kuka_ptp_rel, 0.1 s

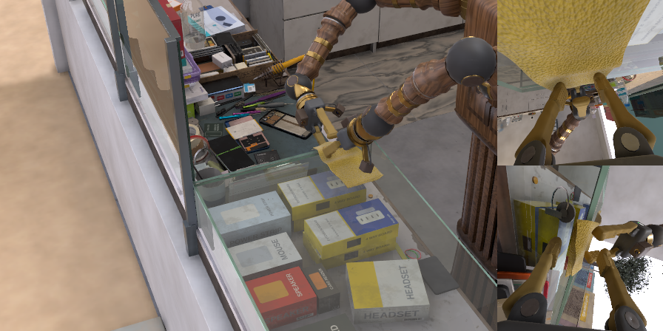R joints 78 54 66 81 3 -58 -34, 465 -187 140, 0 97 -24, 0 24 97, 60. L joints 116 -8 36 92 -118 7 59, 465 -137 161, 14 -65 -74, 98 21 0, 45. Torso joints 439. Camera 1174 1350 1365, -24 -76 -61, -94 34 -5

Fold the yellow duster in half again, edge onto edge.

; hold
